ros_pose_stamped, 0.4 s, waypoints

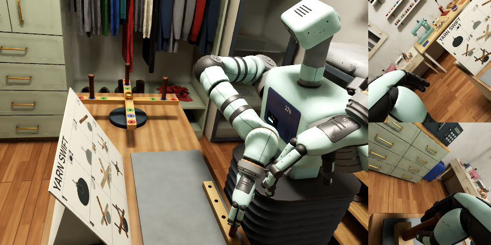R 336 260 89, 0 0 -100, 70 71 0, 12, tips 13 27 104, 20 52 105, 5 52 105. L 381 432 371, 0 0 -100, -100 0 0, 81, tips 13 10 103, 18 -89 104, 3 -90 105. Base. Camera 647 684 626, -27 -83 -50, -96 24 13
right_pose: {position: {x: 0.3365, y: 0.2595, z: 0.0892}, orientation: {x: 0.378, y: 0.926, z: -0.001, w: 0.001}}
right_gripper: {position: 0.0119}
right_thumb: {thumb_x: 0.0132, thumb_y: 0.0274, thumb_z: 0.1042}
right_index: {index_x: 0.0197, index_y: 0.0519, index_z: 0.1053}
right_middle: {middle_x: 0.0053, middle_y: 0.0520, middle_z: 0.1050}
left_pose: {position: {x: 0.3807, y: 0.4324, z: 0.3705}, orientation: {x: 0.708, y: -0.707, z: 0.000, w: 0.002}}
left_gripper: {position: 0.0806}
left_thumb: {thumb_x: 0.0127, thumb_y: 0.0103, thumb_z: 0.1033}
left_index: {index_x: 0.0178, index_y: -0.0890, index_z: 0.1043}
left_middle: {middle_x: 0.0035, middle_y: -0.0895, middle_z: 0.1052}
base: {forward: 0.0000, left: 0.0000, turn_left: 0.000}

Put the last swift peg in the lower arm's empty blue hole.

right_pose: {position: {x: 0.3389, y: 0.2539, z: 0.1230}, orientation: {x: 0.382, y: 0.924, z: -0.002, w: 0.001}}
right_gripper: {position: 0.0000}
right_thumb: {thumb_x: 0.0138, thumb_y: 0.0337, thumb_z: 0.1026}
right_index: {index_x: 0.0191, index_y: 0.0482, index_z: 0.1042}
right_middle: {middle_x: 0.0053, middle_y: 0.0487, middle_z: 0.1039}
left_pose: {position: {x: 0.3808, y: 0.4324, z: 0.3706}, orientation: {x: 0.708, y: -0.707, z: 0.000, w: 0.001}}
